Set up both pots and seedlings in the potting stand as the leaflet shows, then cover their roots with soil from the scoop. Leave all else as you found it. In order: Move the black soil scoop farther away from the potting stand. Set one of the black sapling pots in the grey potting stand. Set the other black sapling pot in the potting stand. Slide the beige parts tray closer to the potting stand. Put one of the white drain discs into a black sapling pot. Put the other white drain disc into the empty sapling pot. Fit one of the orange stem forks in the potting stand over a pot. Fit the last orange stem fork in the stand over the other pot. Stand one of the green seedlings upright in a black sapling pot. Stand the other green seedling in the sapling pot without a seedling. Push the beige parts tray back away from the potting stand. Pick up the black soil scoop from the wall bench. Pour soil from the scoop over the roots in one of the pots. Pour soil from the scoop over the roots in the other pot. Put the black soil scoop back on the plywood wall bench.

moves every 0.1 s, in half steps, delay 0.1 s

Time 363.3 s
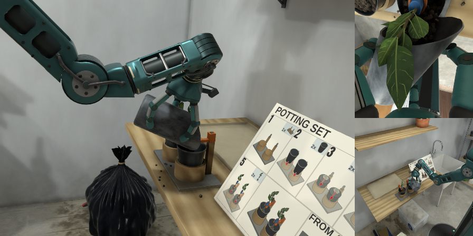C519 R500576459468594508493506400102t500426650i547527653m456525653e456539419

hold
hold
hold
hold
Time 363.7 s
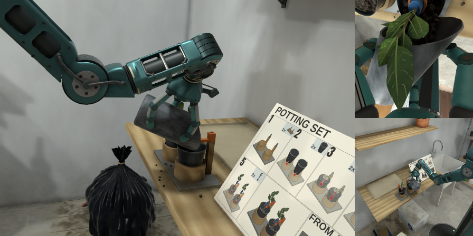C519 R501576459468594508493506400102t500426650i547527653m456525653e456539419

hold
hold
hold
hold
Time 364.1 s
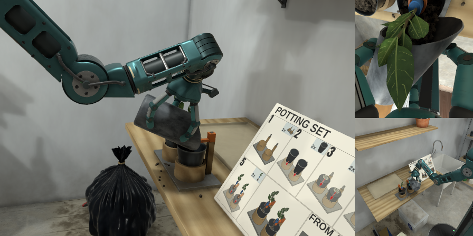C519 R501576459468594508493506400102t500426650i547527653m456525653e456539419

hold
hold
hold
hold
